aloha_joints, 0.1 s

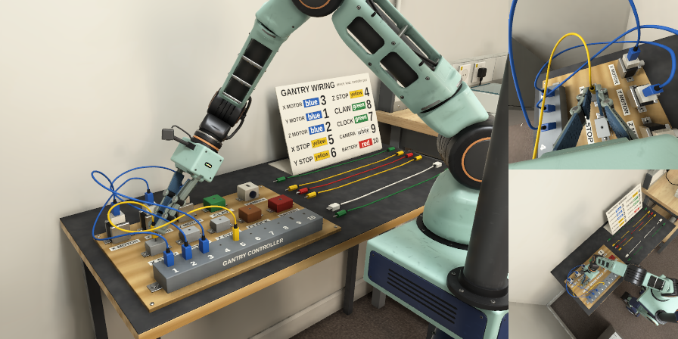R joints -44 41 -26 105 78 54 -124, 469 372 74, -3 63 -78, 100 2 -2, 13. Torso joints 308. Base. Camera -309 676 514, 76 -53 -37, -58 -82 -1
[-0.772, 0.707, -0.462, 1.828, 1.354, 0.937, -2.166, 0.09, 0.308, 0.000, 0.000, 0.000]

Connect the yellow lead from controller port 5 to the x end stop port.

[-0.769, 0.717, -0.459, 1.824, 1.355, 0.936, -2.168, 0.05, 0.307, 0.000, 0.000, 0.000]
